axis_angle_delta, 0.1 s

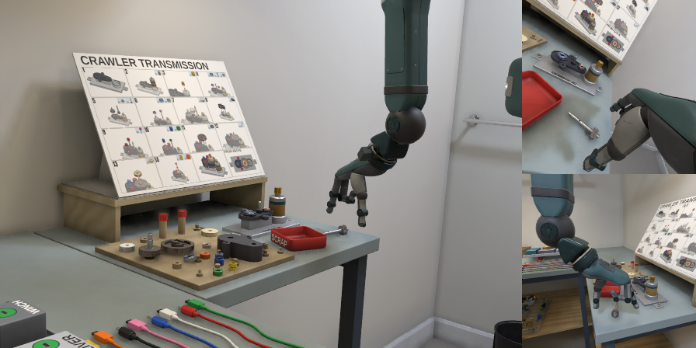R 453 -201 44, 7 5 -100, 81 -58 3, 64, tips 15 -7 124, 15 101 125, 6 44 74. Base. Camera 125 1036 336, 39 -91 -17, -92 -40 5

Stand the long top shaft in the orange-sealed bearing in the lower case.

position: -0.1 0.1 -0.1; rotation: 0.52 -0.63 -0.58 0.9; gripper: 4.6; thumb: 0.0 1.4 0.0; index: 0.0 -1.1 0.0; middle: 0.0 0.0 0.0
base: 0.0 0.0 0.0
